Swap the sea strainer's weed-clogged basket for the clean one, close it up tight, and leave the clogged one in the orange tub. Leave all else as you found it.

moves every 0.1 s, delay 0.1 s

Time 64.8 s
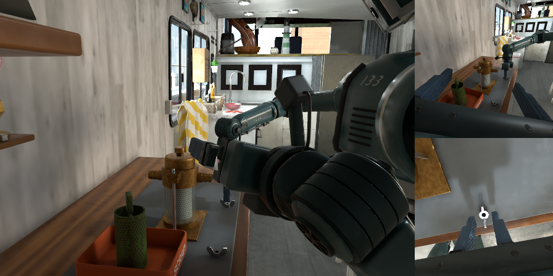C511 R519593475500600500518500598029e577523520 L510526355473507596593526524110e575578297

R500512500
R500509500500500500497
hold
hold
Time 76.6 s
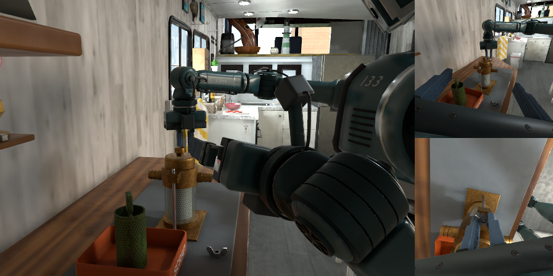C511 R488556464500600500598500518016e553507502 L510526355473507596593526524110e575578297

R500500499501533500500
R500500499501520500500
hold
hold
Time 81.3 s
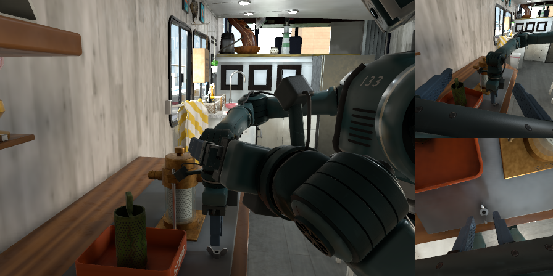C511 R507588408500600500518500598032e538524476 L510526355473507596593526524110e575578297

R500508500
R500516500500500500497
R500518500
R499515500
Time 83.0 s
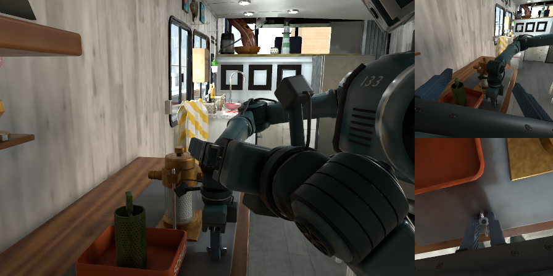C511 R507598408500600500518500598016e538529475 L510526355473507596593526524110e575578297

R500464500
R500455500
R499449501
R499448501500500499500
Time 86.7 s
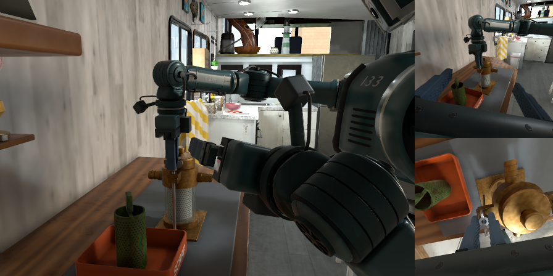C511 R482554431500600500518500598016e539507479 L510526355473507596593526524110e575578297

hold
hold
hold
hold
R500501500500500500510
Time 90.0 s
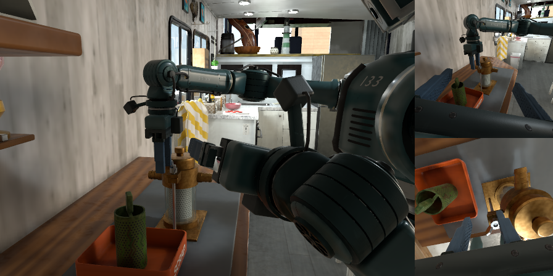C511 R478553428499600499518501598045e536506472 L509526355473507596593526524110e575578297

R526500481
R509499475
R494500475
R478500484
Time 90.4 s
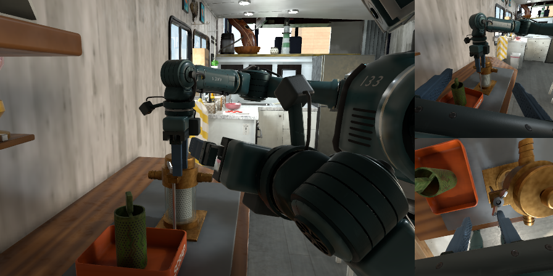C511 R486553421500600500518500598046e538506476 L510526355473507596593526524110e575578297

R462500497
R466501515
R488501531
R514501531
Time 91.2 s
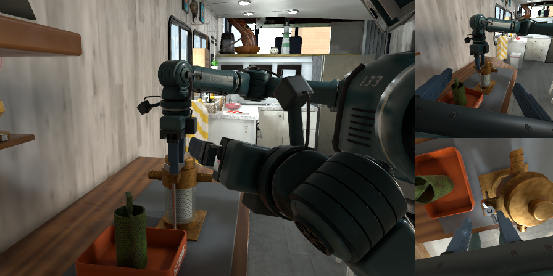C511 R486553426499600500518500598045e539506479 L510526355473507596593526524110e575578297

R493500476
R478500484
R463500497
R467501515
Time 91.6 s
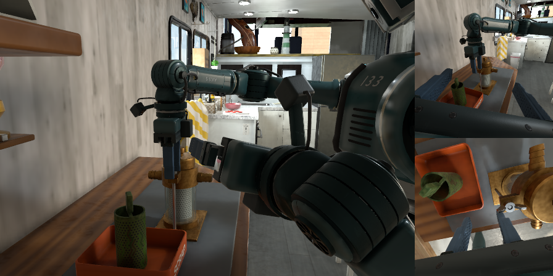C511 R481553418500600500518500598046e536506470 L510526355473507596593526524110e575578297

R487501531
R513501532
R534501516
R530499504501500500489
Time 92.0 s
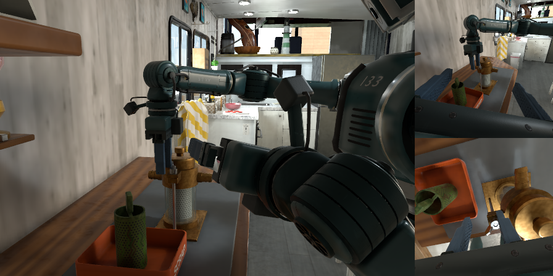C511 R478554428499600499518501598045e536506473 L509526355473507596593526524110e575578297

R510497503
R492496505
hold
hold
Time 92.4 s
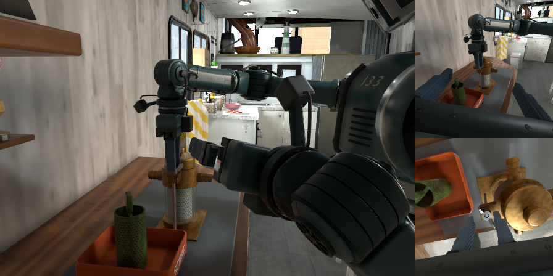C511 R482553429500600500518500598034e538506478 L509526355473507596593526524110e575578297

hold
hold
hold
R500506502500501500494
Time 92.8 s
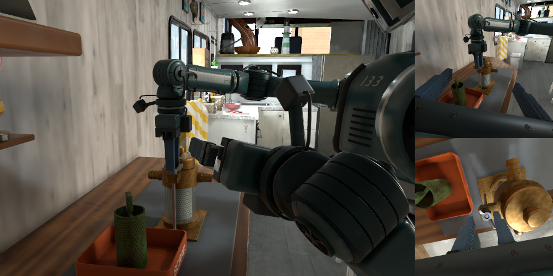C511 R482553429500600500518500598034e538506478 L510526355473507596593526524110e575578297

R500511504499501500466
R500510504
R500503502500500500500
hold
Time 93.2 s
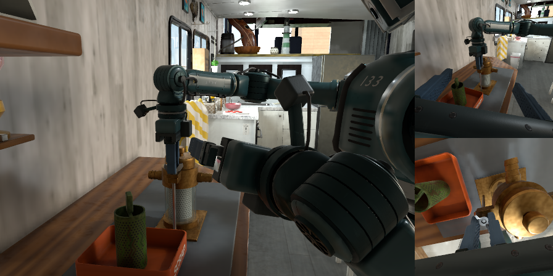C511 R482556431500600499519501598016e539508479 L510526355473507596593526524110e575578297

R500501499500503500500
R500500499500518500500
R500500499501535500500
R500500499501544500500
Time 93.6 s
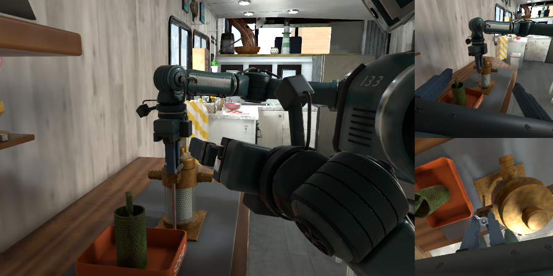C511 R482556431500600500536500593015e539508479 L510526355473507596593526524110e575578297

R500500499501544500500
R500500499501545500500
R500500499501546500500
R500500499501546500500
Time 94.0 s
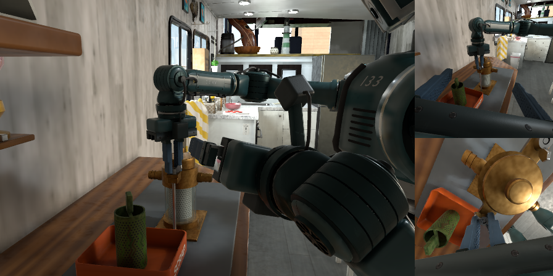C511 R482556431500600500585500553015e539507479 L510526355473507596593526524110e575578297

R500500499500546501500
R500500499500540501500
R500500499500532500500
R500500499500520500500
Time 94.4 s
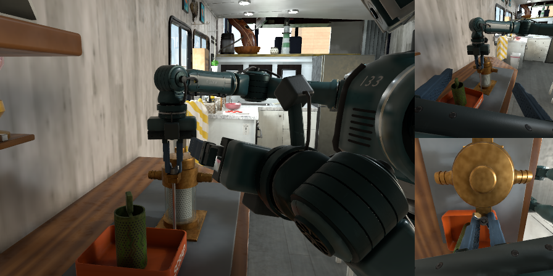C511 R482556431499600500600501498016e539507480 L510526355473507596593526524110e575578297

hold
hold
hold
R500500499501504499510
R500500499501504499507
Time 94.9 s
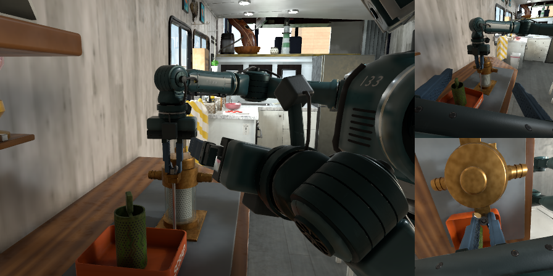C511 R482556431499600500599501489016e539507480 L510526355473507596593526524110e575578297

R499500499500503500500
hold
R500493501
R500481501
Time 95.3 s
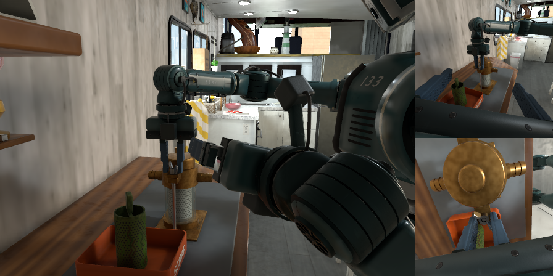C511 R482556430500600500599500486023e539507479 L510526355473507596593526524110e575578297

R503471501500499501508
R509469502501496504500
R515472504501494508517
R520481505500491511500
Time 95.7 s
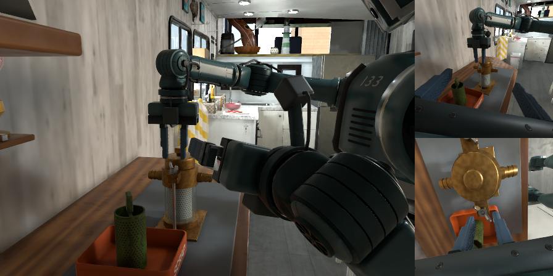C511 R483545431497600500599503488031e540502481 L509526355473507596593526524110e575578297

R523488505500490512520
R524490505500489513500e519492530
R525490505500489513520
R525489505500489513500
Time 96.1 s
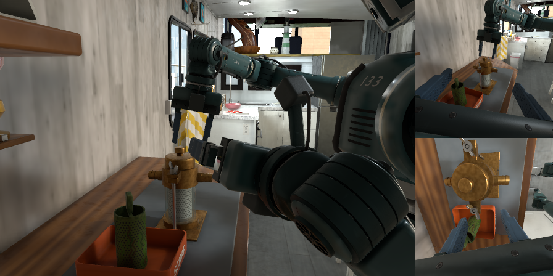C511 R493539433479598500598521502060e547498493 L509526355473507596593526524110e575578297

R524489504500490512517
R522490504501490511500
R520491503501491510511
R517492503500492509500
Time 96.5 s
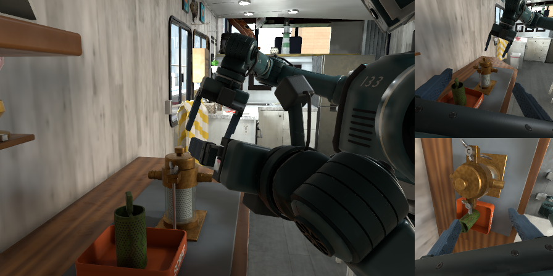C511 R503534434462592496591539517086e556496503 L510526355473507596593526524110e575578297

R514494503500494507505
R511496502500495505500
R507497501500497503500
hold
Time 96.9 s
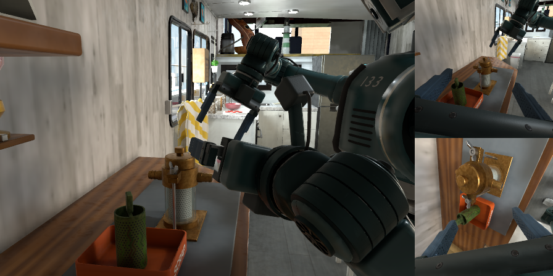C511 R510531435452587493584548526099e562496508 L510526355473507596593526524110e575578297

hold
R500500500500500500500
hold
hold
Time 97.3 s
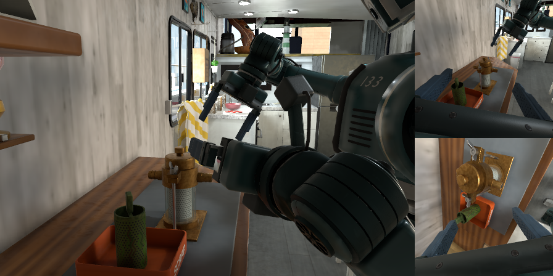C511 R510531435451587492583550527099e562496509 L509526355473507596593526524110e575578297

hold
hold
hold
hold
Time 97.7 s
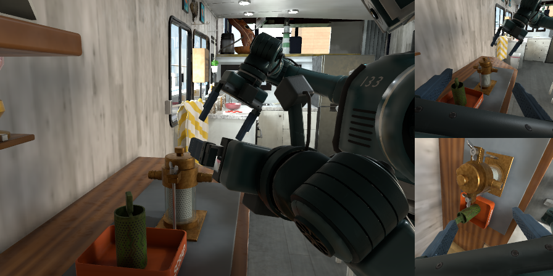C511 R510531435451587492583550527099e562496509 L510526355473507596593526524110e575578297

hold
hold
hold
hold
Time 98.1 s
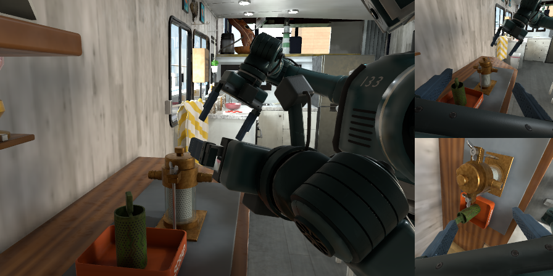C511 R510531435451587492583550527099e562496509 L510526355473507596593526524110e575578297

done
